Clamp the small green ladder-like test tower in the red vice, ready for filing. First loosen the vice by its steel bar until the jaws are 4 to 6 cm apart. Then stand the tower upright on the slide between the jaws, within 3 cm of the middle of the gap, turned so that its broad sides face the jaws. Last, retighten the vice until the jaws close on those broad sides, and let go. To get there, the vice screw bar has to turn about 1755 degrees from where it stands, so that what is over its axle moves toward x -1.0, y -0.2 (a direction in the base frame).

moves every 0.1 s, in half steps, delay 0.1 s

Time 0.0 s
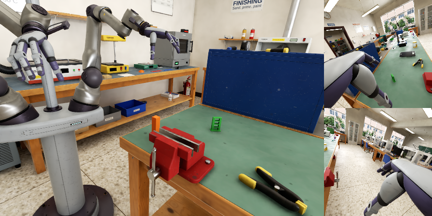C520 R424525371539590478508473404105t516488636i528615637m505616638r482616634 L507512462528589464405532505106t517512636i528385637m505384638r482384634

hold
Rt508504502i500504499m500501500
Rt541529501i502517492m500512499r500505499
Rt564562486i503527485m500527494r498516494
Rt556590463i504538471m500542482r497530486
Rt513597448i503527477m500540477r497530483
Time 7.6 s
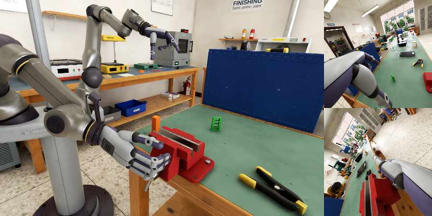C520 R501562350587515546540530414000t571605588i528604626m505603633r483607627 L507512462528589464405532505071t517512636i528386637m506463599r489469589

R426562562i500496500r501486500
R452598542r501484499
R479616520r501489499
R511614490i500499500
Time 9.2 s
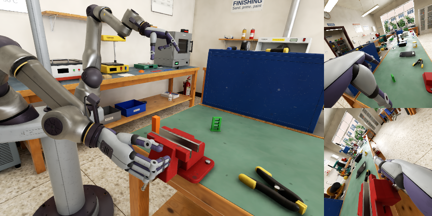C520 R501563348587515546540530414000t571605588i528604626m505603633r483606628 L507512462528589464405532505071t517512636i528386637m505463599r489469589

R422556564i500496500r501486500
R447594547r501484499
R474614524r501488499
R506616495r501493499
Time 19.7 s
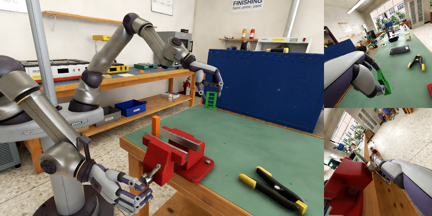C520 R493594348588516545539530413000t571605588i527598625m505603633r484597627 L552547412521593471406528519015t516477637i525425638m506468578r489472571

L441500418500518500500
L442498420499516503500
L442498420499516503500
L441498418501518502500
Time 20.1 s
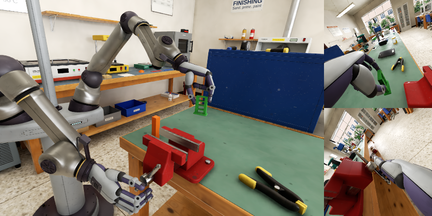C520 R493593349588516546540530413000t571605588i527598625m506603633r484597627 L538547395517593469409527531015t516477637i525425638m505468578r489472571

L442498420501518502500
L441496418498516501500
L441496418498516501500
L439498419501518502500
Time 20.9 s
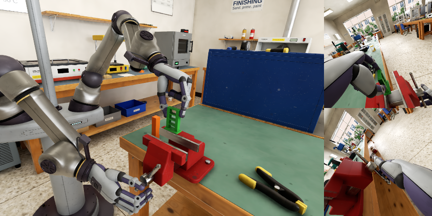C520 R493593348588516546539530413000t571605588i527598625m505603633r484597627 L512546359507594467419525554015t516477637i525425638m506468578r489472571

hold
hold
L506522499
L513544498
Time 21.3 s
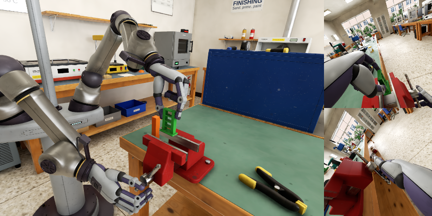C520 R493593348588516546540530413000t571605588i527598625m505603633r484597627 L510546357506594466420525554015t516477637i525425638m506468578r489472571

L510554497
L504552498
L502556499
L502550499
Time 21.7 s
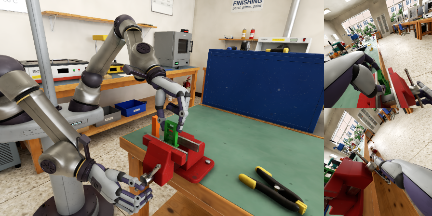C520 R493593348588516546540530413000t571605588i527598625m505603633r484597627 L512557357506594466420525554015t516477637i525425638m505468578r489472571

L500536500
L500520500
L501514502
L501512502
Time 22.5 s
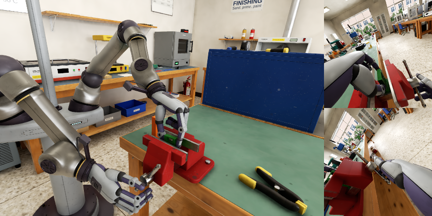C520 R493593348588516546540530413000t571605588i527598625m506603633r484597627 L512567357506594466420525554014t516477637i525425638m506468578r489472571

Lt501497500i500503500
Lt500501500i500499500
Lt500501500i500499500
Lt500502500i500498500
Lt500502500i500498500
Lt500506500i501493500m500500503r500500503
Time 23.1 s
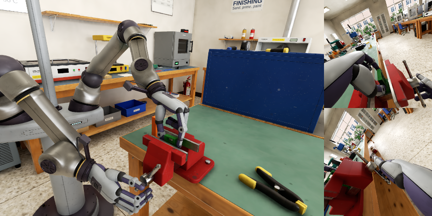C520 R493593348588516546540530413000t571605588i527598625m505603633r484597627 L512567357506594466420525554017t516479637i525423639m506468578r489472571

Lt500510500i501489500m500498510r500499509
Lt500507500m500498510r500499512
Lm500497510r500499512
Lm500497509r500498509
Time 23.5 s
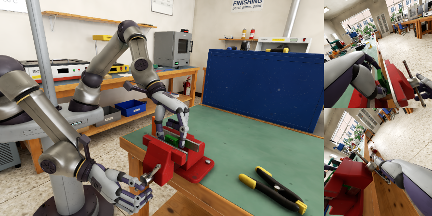C520 R493593348588516546540530413000t571605588i527598625m506603633r484597627 L512567357506594466420525554030t516487637i526413639m505467586r489471578

Lm500498508
L500496500m500499507r500499503
L501480502
L499462503t500501500i500498500
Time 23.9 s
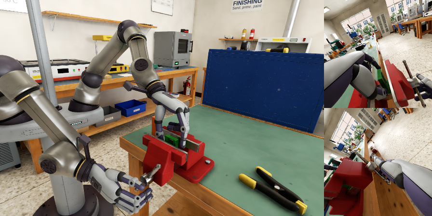C520 R493593348588516546540530413000t571605588i527598625m505603633r484597627 L512566357506594466420525554033t516487637i526411639m506464596r489470587

L497454508
L496452515t500502500i500497500
L496446531502500499500
L494442546t500503500i500497500
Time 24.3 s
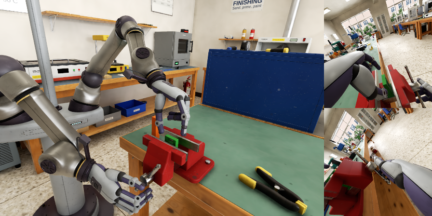C520 R493593349588516546540530413000t571605588i527598625m505603633r484597627 L512557359506594466420525554035t516488637i526409639m506464598r489470588

L493436557
L491438563t500504500i500497500
L490436568
L489442562
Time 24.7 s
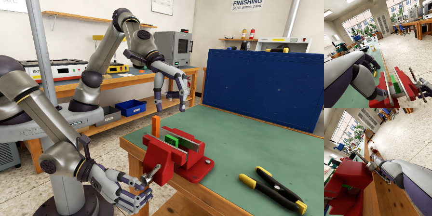C520 R493593348587516546540530413000t571605588i527598625m506603633r484597627 L510543371506594466420525554039t516491637i526407639m506464598r489470588

L492464538
hold
L500502500
hold
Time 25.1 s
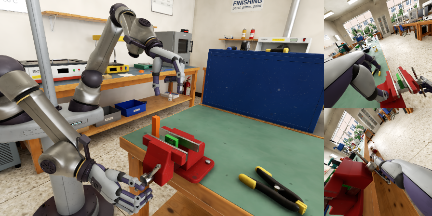C520 R493593348588516546540530413000t571605588i527598625m506603633r484597627 L509535379506594466420525554042t516493637i526405639m506464598r489470588

R496498504
R468480530500498500500
R442456554
R447426551
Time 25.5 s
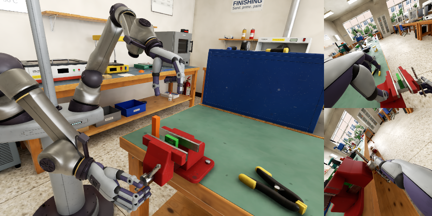C520 R490592351587516546540530413000t571605588i527599625m505603633r484597627 L509535379506594466420525554042t516493637i526405639m506464598r489470588

R465396533
R498380505i498482501
R529386478i499486500
R556418451i499492500
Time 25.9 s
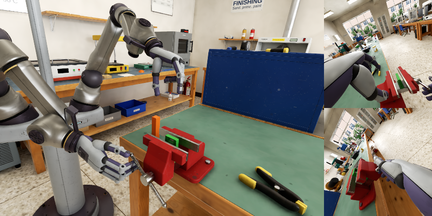C520 R483574358587516546540532414000t571605588i527599625m506603633r484597627 L509535379506594466420525554042t516493637i526405639m505464598r489470588

R575452435
R579498431i500501500
R579530435i500505500m500504500
R561574451499502498500i501506500m500506500
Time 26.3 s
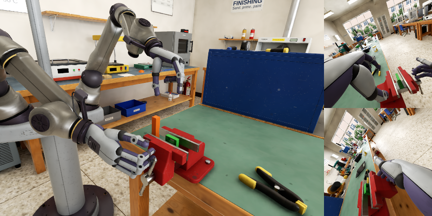C520 R497563346587516547540531414000t571605588i527591625m506598633r484597627 L509535379506594466420525554042t516493637i526405639m505464598r489470588

R538602469m500503500
R506622499i500503500m500501500r499511502
R474620529m500499500r499511501
R446592552503500501500r499508501
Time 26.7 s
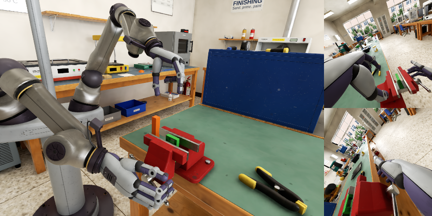C520 R505580339587516546540529413000t571605588i527597625m505604633r484593627 L509535379506594466420525554042t516493637i526405639m505464598r489470588

R426554567
R419510575
R424468572503498501500r500496500
R444426553r500495500
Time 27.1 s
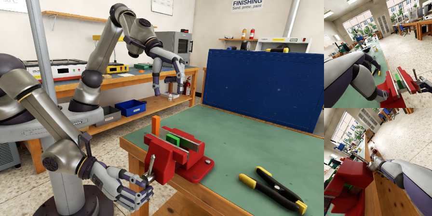C520 R491592352588516545539530413000t571605588i528605626m505603633r483603628 L509535379506594466420525554042t516493637i526405639m506464598r489470588

R463396534i499486500r500495499
R498382505i498484500
R529386478i499487500
R558416451i499493500r500499500
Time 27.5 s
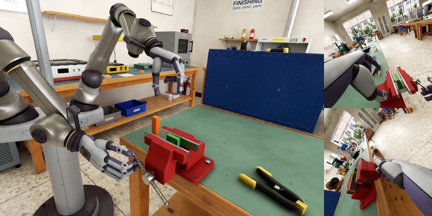C520 R484574359587516546540532414000t571605588i527598625m506603633r484597627 L509535379506594466420525554042t516493637i526405639m506464598r489470588

R575450435497500499500
R581496430i500501501
R579530435i500505501m500504501
R560574450i501506500m500506501
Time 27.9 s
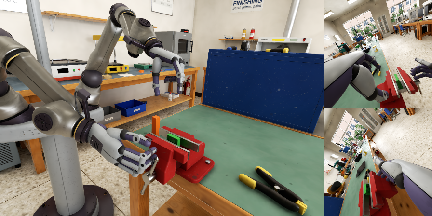C520 R498563347587516546540531414000t571605588i527591625m506598632r484596627 L509535379506594466420525554042t516493637i526405639m505464598r489470588

R537604470499502498500r499507501
R504620500i500503500m500501500r499512502
R474618529m500499500r499511501
R444592553r499507501
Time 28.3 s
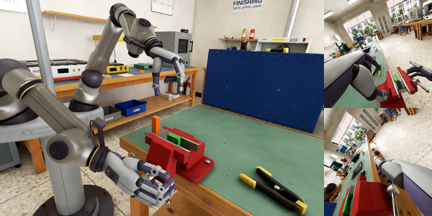C520 R506580340587517546540529413000t571605588i527597626m506604633r484594627 L509535379506594466420525554042t516493637i526405639m506464598r489470588

R425554569503498501500r500503500
R419510575
R426468571r500496500
R443426556r500495500
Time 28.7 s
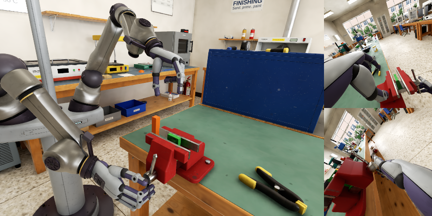C520 R492592353587516546540530413000t571605588i528604626m505603633r483603628 L509535379506594466420525554042t516493637i526405639m505464598r489470588

R465396533i499485500r500495500
R498382505496500497500i498483500
R529386478i499485499
R556418451
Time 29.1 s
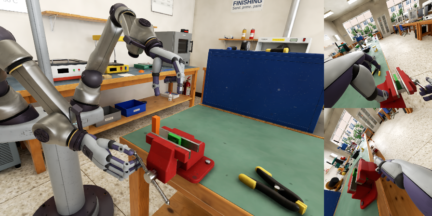C520 R485574360587516546540532414000t571605588i527598626m505603633r484597628 L509535379506594466420525554042t516493637i526405639m506464598r489470588

R573450436
R579498431i500502500
R580532433i500505501m500504500
R561576449i501506501m500506501
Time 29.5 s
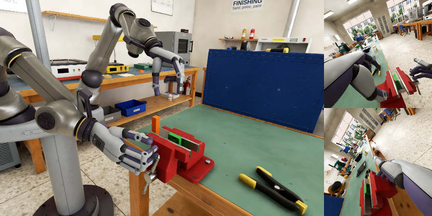C520 R499563348587516546540531414000t571605588i527591625m505598633r484597628 L509535379506594466420525554042t516493637i526405639m505464598r489470588

R537604470i500505501m500503500
R504620503i500503500r499512501
R474618529m500499500r499511501
R446592552m500499500r499508500
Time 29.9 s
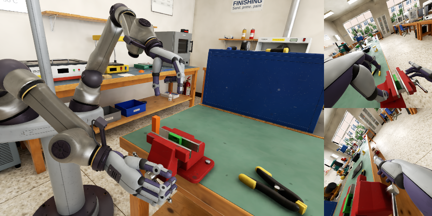C520 R507580341587516547541529414000t571605588i527597626m505604633r484593627 L509535379506594466420525554042t516493637i526405639m505464598r489470588

R431560564
R451534545r500500499
R482512518r500497500
R497500504r500495500
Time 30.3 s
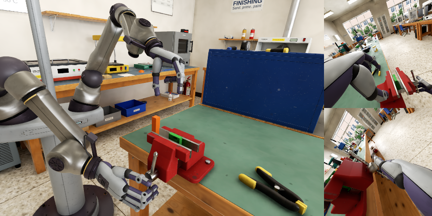C520 R496593351587516546540530413000t571605588i527598626m505603633r484602627 L509535379506594466420525554042t516493637i526405639m506464598r489470588

R498502501
R493498504
R468480530r500497500
R443456556
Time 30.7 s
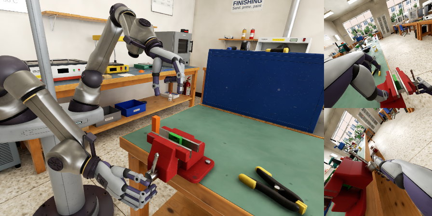C520 R495593352587516546540530414000t571605588i527598626m506603633r484599627 L509535379506594466420525554042t516493637i526405639m506464598r489470588

R446422552r500496500
R465392533i499486500r500499500
R497382504i498484500
R531388478i499487500r500501500
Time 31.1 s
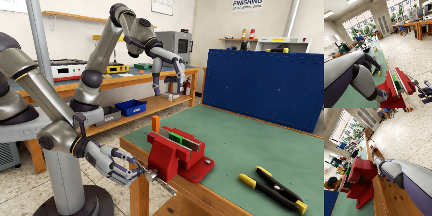C520 R485580362587516546540533414000t571605588i528605626m505603633r484596627 L509535379506594466420525554042t516493637i526405639m506464598r489470588

R556420451
R576452437
R579500431i500501500
R578532433i500505500m500505501
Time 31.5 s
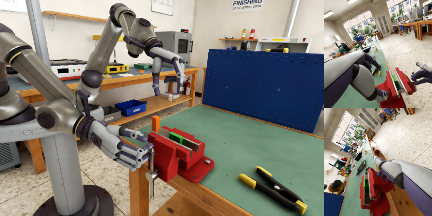C520 R496563353587516546540532414000t571605588i527591625m505599633r484596627 L509535379506594466420525554042t516493637i526405639m505464598r489470588

R560576450i501506500m500506501
R537604472m500503500
R505622502m500500499r499511501
R474620529m500499500r499511501
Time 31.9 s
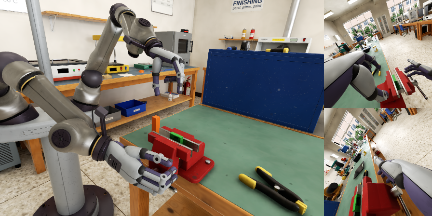C520 R508574342587517547541530414000t571605588i527597625m506604633r485589626 L509535379506594466420525554042t516493637i526405639m506464598r489470588

R444592553m500499500r499508500
R424554567
R419510575
R424468572r500496500
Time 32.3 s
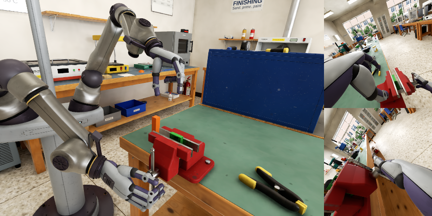C520 R499592351587516546540529413000t571605588i527597625m505603633r483603627 L509535379506594466420525554042t516493637i526405639m505464598r489470588

R443426556r501494501
R463398534r500495500
R498382505i498484500
R531386478i499486500
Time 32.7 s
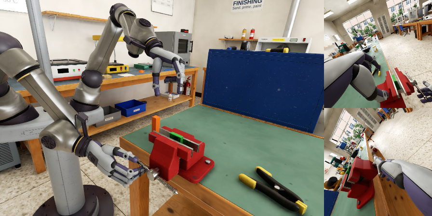C520 R486580363587516546539532414000t571605588i528605625m505603633r484598627 L509535379506594466420525554042t516493637i526405639m506464598r489470588

R559416452r500499500
R575450435
R579500431i500501500
R580532433i500505500
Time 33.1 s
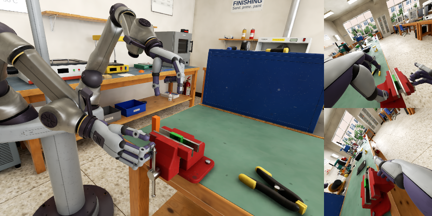C520 R496563354587516546540532414000t571605588i527591625m506599633r484596627 L509535379506594466420525554042t516493637i526405639m505464598r489470588

R561576451i501506500m500506501
R535604471r499507501
R503620501m500501500r499512502
R473618527i500501500m500499500r499511501
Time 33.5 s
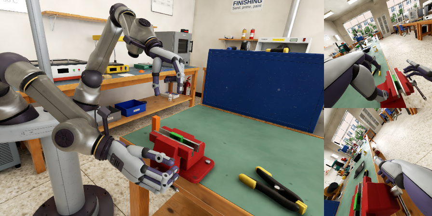C520 R509574343587517547541530414000t571605588i527597625m505603633r485589626 L509535379506594466420525554042t516493637i526405639m505464598r489470588

R446590552r499508500
R427552568
R419510575r500501500
R426468571r500496500
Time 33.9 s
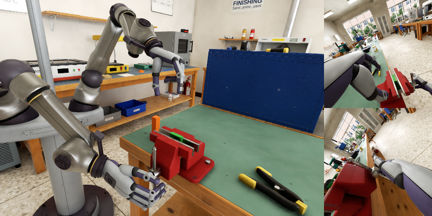C520 R499592352587516546540529413000t571605588i527597625m505603633r483604627 L509535379506594466420525554042t516493637i526405639m506464598r489470588

R445426555r501494500
R465396533r500495500
R500382504i498484500r500496500
R531388478i499486500
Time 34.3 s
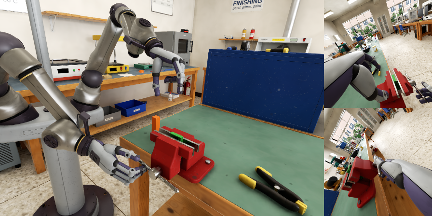C520 R487580364587516546539532414000t571605588i528605625m505603633r484598627 L509535379506594466420525554042t516493637i526405639m505464598r489470588

R558418451
R575452435
R581498430i500501501
R578532433i500505501m500504500
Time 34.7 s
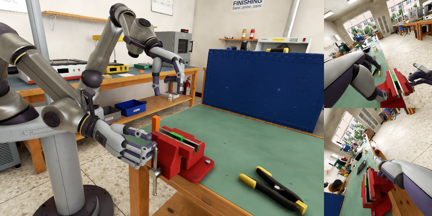C520 R498563355587516546540532414000t571605588i526591625m505599633r484596627 L509535379506594466420525554042t516493637i526405639m506464598r489470588

R560578450i501506500m500506500
R535606471m500503500r499507501
R502620504i500503500m500501500r499513502
R472616530m500499500r499511501
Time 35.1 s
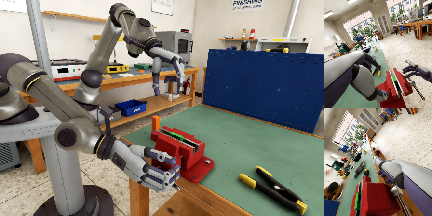C520 R510574344587517547541530414000t571605588i527597626m506603633r485589627 L509535379506594466420525554042t516493637i526405639m505464598r489470588

R444592553r499507500
R431558562
R451530545
Rr500497500
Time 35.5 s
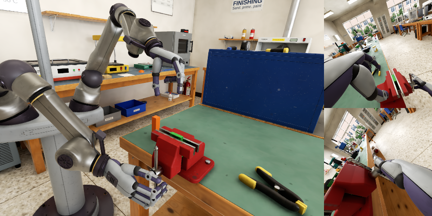C520 R501592353587516546540529413000t571605588i527598626m506603633r483603627 L509535379506594466420525554042t516493637i526405639m506464598r489470588

Rr500496500
Rr500495500
R498500501
R496500504r500496500
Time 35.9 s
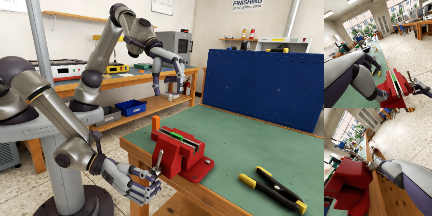C520 R499593355587516546540530414000t571605588i527598626m506603633r484599627 L509535379506594466420525554042t516493637i526405639m506464598r489470588

R492498506r500496500
R493498508r500496500
R493498508
R490498507
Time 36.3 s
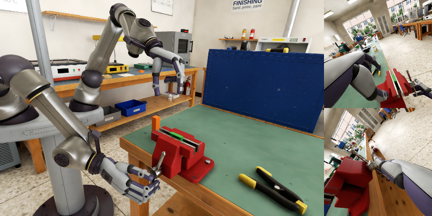C520 R497593357587516546540530414000t571605588i527599626m505603633r484596627 L509535379506594466420525554042t516493637i526405639m506464598r489470588

R490496507i500497499
R491496509r500501500
R491496509i500495499
R490496507
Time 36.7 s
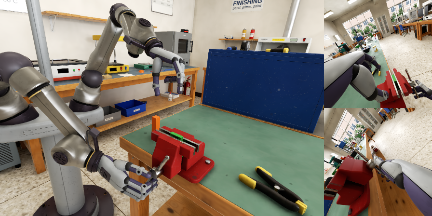C520 R496593358587516546540530414000t571605588i527601626m505603633r484594627 L509535379506594466420525554042t516493637i526405639m505464598r489470588

R490496507i499495500r500501500
R493494508
R493494508i499495500
R493492508
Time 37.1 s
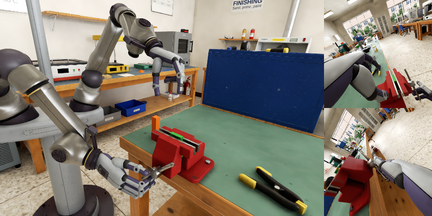C520 R494592360587516546540531414000t571605588i527599625m505603633r484596627 L509535379506594466420525554042t516493637i526405639m506464598r489470588

R493492508i499495500
R493492508
R493492508
R493490508
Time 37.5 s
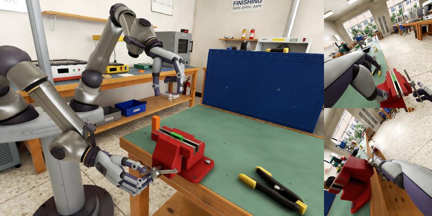C520 R492591361587516546540531414000t571605588i527598626m505603633r484596627 L509535379506594466420525554042t516493637i526405639m505464598r489470588

R493490508
R495488507
R494488505i499494500
R494486505
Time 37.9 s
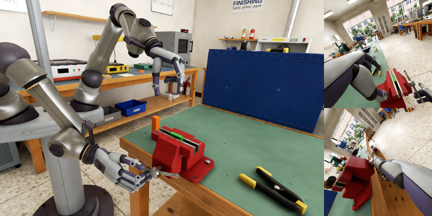C520 R491590362587516546540531414000t571605588i527600626m505603633r484596627 L509535379506594466420525554042t516493637i526405639m505464598r489470588

R500500500500500500500
R504500498i499490499
hold
hold
